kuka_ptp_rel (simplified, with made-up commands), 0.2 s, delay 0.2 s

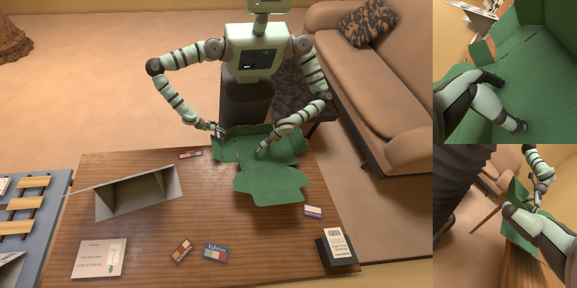R joints 48 86 -85 116 142 -24 -82, 331 -261 794, 3 14 -99, 21 97 14, 44, tips 51 68 52, 22 120 81, 5 128 87. L joints 50 36 -61 96 69 -56 13, 457 19 779, 1 -2 -100, -43 90 -2, 81, tips 14 6 103, 18 -89 104, 3 -89 105. Torso joints 243. Base. Camera 1025 -322 1769, -54 7 -84, 10 99 2

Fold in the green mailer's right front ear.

R: PTP_REL {A1 6.60, A2 -2.99, A3 -6.20, A4 2.56, A5 -9.28, A6 5.29, A7 9.64}
R: GRIP(44.3)
R: SET_middle({middle_x -1.4, middle_y 1.0, middle_z -2.2})
L: GRIP(79.7)
